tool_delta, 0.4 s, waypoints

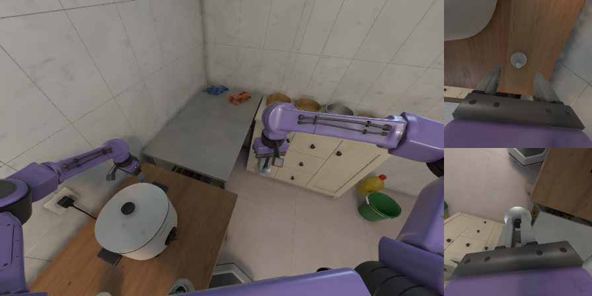R 151 458 332, 0 100 0, -99 0 -13, 16. L -427 671 414, 0 100 -1, -92 0 39, 70. Base. Camera 1521, 0 74 67, 100 0 0

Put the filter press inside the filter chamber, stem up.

R500500500500500500493 L500500512500499500500 B500500500
